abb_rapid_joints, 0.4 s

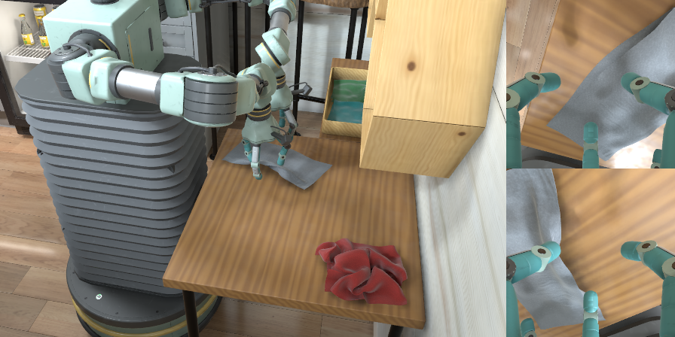R joints 100 25 -113 116 -119 81 44, 437 -85 56, 9 0 -100, -91 -42 -8, 72, tips 0 -44 146, 38 22 146, -38 22 147. L joints 97 24 -109 113 -121 86 30, 447 75 56, 9 0 -100, 81 -58 7, 72, tips 0 44 147, 38 -22 147, -38 -22 147. Torso joints 262. Base. Camera 621 -1096 846, -16 77 -62, 98 21 0
T_ROB_R: MoveAbsJ [99.9,24.9,-113.4,116.3,-119.2,81.3,43.8], vmax, fine, tool0;
T_ROB_R: g_MoveTo 71.8;
T_ROB_R: Set_thumb [0.0,-43.8,146.5];
T_ROB_R: Set_index [37.8,22.1,146.4];
T_ROB_R: Set_middle [-38.1,22.0,146.6];
T_ROB_L: MoveAbsJ [96.9,23.8,-109.5,113.2,-121.2,86.0,30.0], vmax, fine, tool0;
T_ROB_L: g_MoveTo 72.0;
T_ROB_L: Set_thumb [0.0,44.2,146.8];
T_ROB_L: Set_index [37.7,-22.0,146.9];
T_ROB_L: Set_middle [-38.3,-21.8,147.1];
Set_torso [262.0];
Set_base [0.0,0.0,0.0];

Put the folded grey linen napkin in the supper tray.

T_ROB_R: MoveAbsJ [96.0,20.4,-110.4,112.2,-116.8,84.5,55.6], vmax, fine, tool0;
T_ROB_R: g_MoveTo 75.1;
T_ROB_R: Set_thumb [0.0,-45.1,146.5];
T_ROB_R: Set_index [39.8,23.1,146.4];
T_ROB_R: Set_middle [-38.6,22.1,146.6];
T_ROB_L: MoveAbsJ [96.1,21.7,-110.9,102.6,-113.0,83.6,6.9], vmax, fine, tool0;
T_ROB_L: g_MoveTo 74.6;
T_ROB_L: Set_thumb [0.0,44.6,146.9];
T_ROB_L: Set_index [39.2,-22.6,146.9];
T_ROB_L: Set_middle [-38.8,-21.9,147.1];
Set_base [0.0,0.1,0.0];
